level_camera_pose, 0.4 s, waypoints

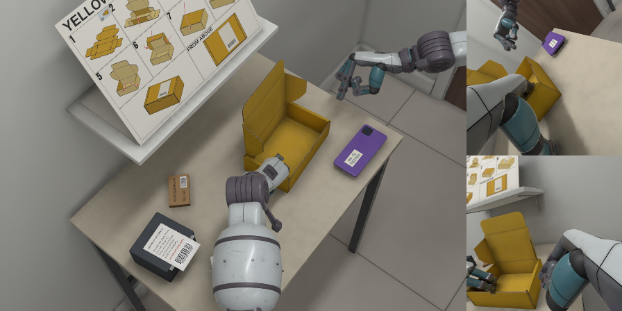R 229 1219 935, -59 65 -48, -73 -18 65, 0, tips 29 55 100, 26 60 154, 9 54 93. L 8 1316 721, -25 93 25, -64 4 -77, 83, tips 21 -9 153, 30 -119 153, 6 -106 154. Base. Camera 1338, -4 85 53, 100 5 0
R557805484441565452427482565000t500500500i500500500m500500500 L502829430475593525436504423083t500500500i500500500m500500500 B500500500

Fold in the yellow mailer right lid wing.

R563807482447569451421480559000i500499500 L502833430473594522436499423067t502497501i503523502
